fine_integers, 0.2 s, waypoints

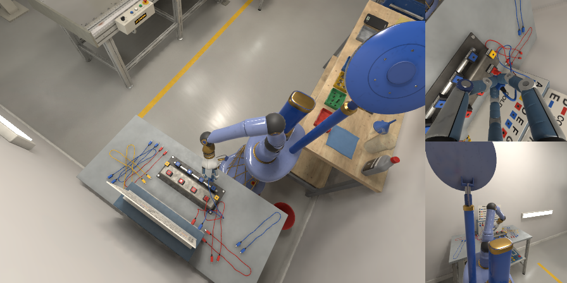R 427 -189 216, 44 47 -76, 83 10 55, 4, tips 0 -6 143, 10 4 145, -13 4 145. Base. Camera 660 -134 1315, -35 -15 -92, -54 84 7
42676,-18936,21645,17732,22825,10599,421,0,-573,14293,1018,362,14547,-1311,423,14519,0,0,0

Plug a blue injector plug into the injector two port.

42304,-22267,17471,16653,22031,9313,1667,0,444,13681,-2281,-834,11948,1984,-677,12021,6,-3,0
